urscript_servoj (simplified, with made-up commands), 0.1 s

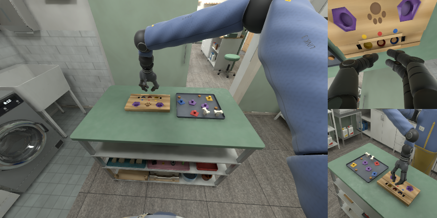R joints 114 7 -111 93 -65 2 98, 851 150 115, 37 7 -93, 18 97 15, 20, tips 0 -22 176, 15 21 178, -15 20 178. Torso joints 594. Base. Camera 140 4 557, 74 4 -67, 6 -100 0
servoj([1.9954, 0.1240, -1.9325, 1.6180, -1.1416, 0.0287, 1.7166])
rq_move(222)
set_thumb([0.000, -0.022, 0.176])
set_index([0.015, 0.021, 0.178])
set_middle([-0.015, 0.020, 0.178])
set_torso([0.594])
set_base([0.000, 0.000, 0.0000])

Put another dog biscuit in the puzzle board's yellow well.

servoj([2.0086, 0.2384, -1.9474, 1.6899, -1.0989, 0.0793, 1.5314])
set_thumb([0.000, -0.022, 0.177])
set_base([0.000, 0.000, 0.0006])
